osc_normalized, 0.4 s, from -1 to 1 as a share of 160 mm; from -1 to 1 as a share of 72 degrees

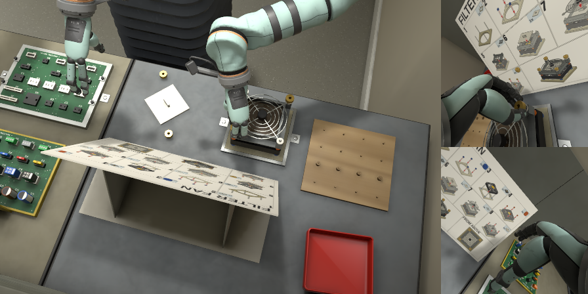R 462 15 245, 0 0 -100, 100 0 0, 81, tips 13 -10 103, 18 89 104, 3 90 105. L 443 300 100, 0 -2 -100, -84 -55 1, 13, tips 13 -26 104, 20 -51 106, 5 -51 106. Base. Camera 843 374 933, -38 -10 -92, -25 97 0

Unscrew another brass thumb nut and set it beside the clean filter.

[0.005, 0.000, -0.002, 0.000, 0.000, 0.000, -1.00, 0.000, 0.000, 0.000, 0.000, 0.000, 0.000, 0.000, 0.000, 0.000, 0.005, -0.002, 0.001, -0.001, 0.003, 0.058, 0.58, -0.010, 0.082, 0.023, 0.009, -0.052, 0.011, 0.001, -0.050, 0.015, 0.000, 0.000, 0.000]
